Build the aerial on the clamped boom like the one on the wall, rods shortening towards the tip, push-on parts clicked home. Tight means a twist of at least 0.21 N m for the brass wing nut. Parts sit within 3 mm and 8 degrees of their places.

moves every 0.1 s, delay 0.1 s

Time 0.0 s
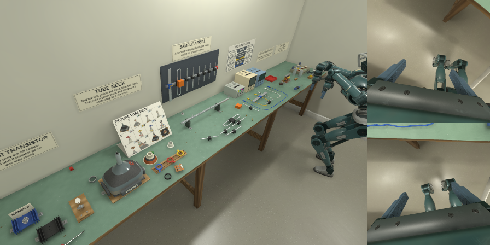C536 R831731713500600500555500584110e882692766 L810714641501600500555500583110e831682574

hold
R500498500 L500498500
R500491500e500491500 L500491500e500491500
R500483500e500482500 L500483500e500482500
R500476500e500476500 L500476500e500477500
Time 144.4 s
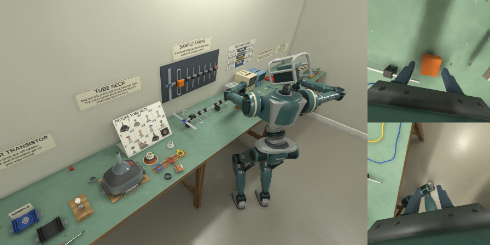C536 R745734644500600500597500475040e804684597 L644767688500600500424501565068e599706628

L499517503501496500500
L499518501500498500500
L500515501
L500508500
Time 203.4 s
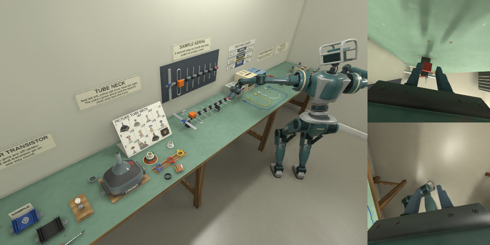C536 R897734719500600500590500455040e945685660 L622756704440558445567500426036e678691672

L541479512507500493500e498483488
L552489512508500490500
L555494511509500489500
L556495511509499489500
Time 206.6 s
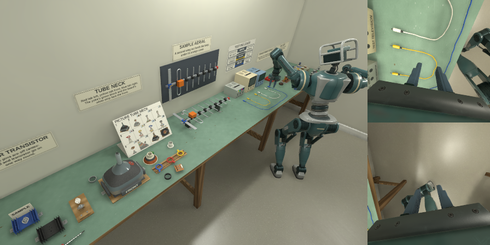C536 R897734719500600500590500455040e945685660 L735737730500600500567500426036e700636682

hold
hold
hold
hold
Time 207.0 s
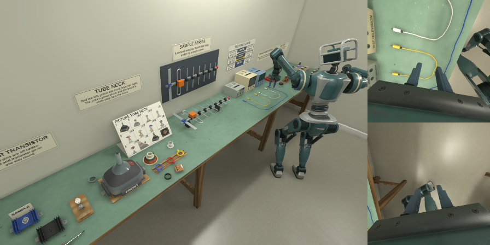C536 R897734719500600500590500455040e945685660 L735737730500600500567500426036e700636682

done
